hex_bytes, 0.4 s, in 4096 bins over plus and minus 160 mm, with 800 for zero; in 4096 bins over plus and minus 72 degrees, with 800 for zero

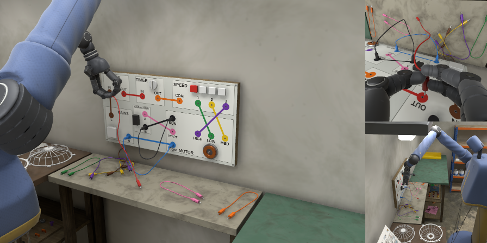R -305 360 1546, 40 92 3, -84 35 41, 0, tips 0 -12 160, 15 0 160, -15 13 161. Base. Camera 1526, 0 29 96, 100 1 0

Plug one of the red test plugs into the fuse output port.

7F67F6814800800800FF0800800800800800800800800800800800800
